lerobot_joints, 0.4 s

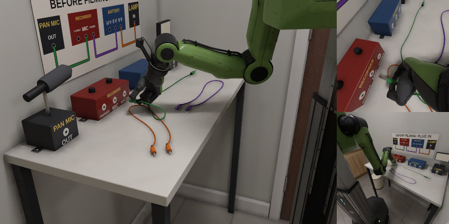R joints -6 17 117 -91 135, 450 -275 35, 67 26 -70, -29 -77 -57, 3, tips 19 33 106, 18 58 108, 6 45 63, -10 42 57. Torso joints 786. Base. Camera 367 653 419, -3 -91 -41, -100 4 -2
{"j1.pos": -5.9, "j2.pos": 16.5, "j3.pos": 117.3, "j4.pos": -90.7, "j5.pos": 134.8, "grip.pos": 3, "thumb_x.pos": 18.7, "thumb_y.pos": 33.4, "thumb_z.pos": 106.4, "index_x.pos": 18.4, "index_y.pos": 57.9, "index_z.pos": 107.7, "middle_x.pos": 6.4, "middle_y.pos": 44.9, "middle_z.pos": 62.9, "ring_x.pos": -10.0, "ring_y.pos": 42.5, "ring_z.pos": 56.7, "t1.pos": 786.1, "forward.pos": 0.0, "left.pos": 0.0, "turn_left.pos": 0.0}

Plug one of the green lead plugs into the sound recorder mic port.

{"j1.pos": -3.6, "j2.pos": 17.0, "j3.pos": 113.1, "j4.pos": -88.6, "j5.pos": 132.7, "grip.pos": 0, "thumb_x.pos": 19.2, "thumb_y.pos": 36.9, "thumb_z.pos": 105.1, "index_x.pos": 18.8, "index_y.pos": 53.8, "index_z.pos": 105.6, "middle_x.pos": 6.4, "middle_y.pos": 44.7, "middle_z.pos": 63.2, "ring_x.pos": -10.0, "ring_y.pos": 42.5, "ring_z.pos": 56.8, "t1.pos": 786.1, "forward.pos": 0.0, "left.pos": 0.0, "turn_left.pos": 0.0}
